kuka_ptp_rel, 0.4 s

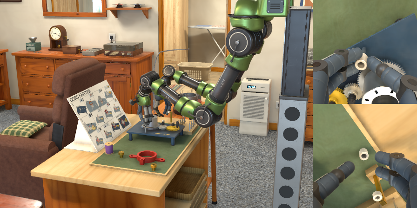R joints 8 19 91 33 -94 119, 597 -243 74, -3 -6 -100, -50 -86 7, 27, tips 0 -23 145, 12 22 146, -12 21 146. L joints -17 20 97 10 -82 164, 593 52 117, -6 4 -100, 82 -57 -7, 6, tips 0 10 146, 12 -12 147, -12 -14 147. Torso joints 664. Base. Camera -162 1936 795, 33 -90 -28, -94 -34 -1

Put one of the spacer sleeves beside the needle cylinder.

R: GRIP(27.8)
L: PTP_REL {A1 0.08, A2 -1.16, A3 -2.69, A4 0.18, A5 3.76, A6 -0.79}
L: GRIP(0.0)
